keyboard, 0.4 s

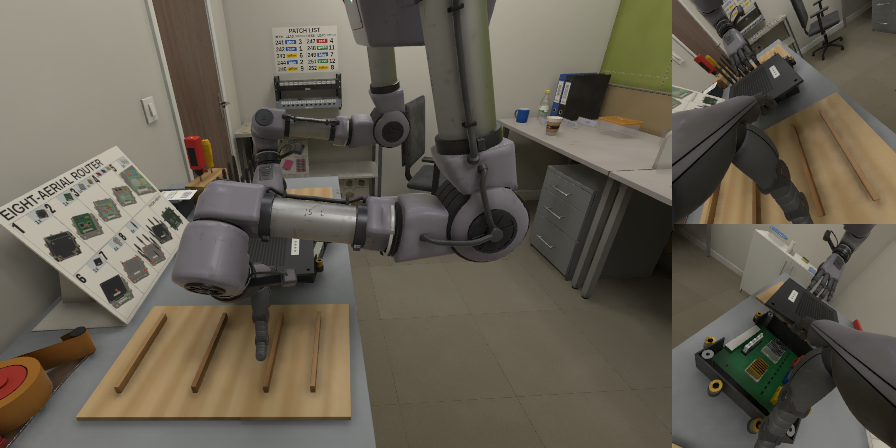R -156 411 820, 8 100 0, 5 0 -100, 96, tips 16 -38 107, 29 132 104, 5 133 106, -19 133 102, -45 125 81. L -128 413 440, 8 100 1, 9 0 -100, 96, tips 15 37 107, 29 -132 104, 5 -132 106, -19 -133 101, -45 -125 82. Base. Camera 1366, -2 47 88, 100 3 0

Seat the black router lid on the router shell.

L> middle 0 0 -1 B 1 -10 -1.9
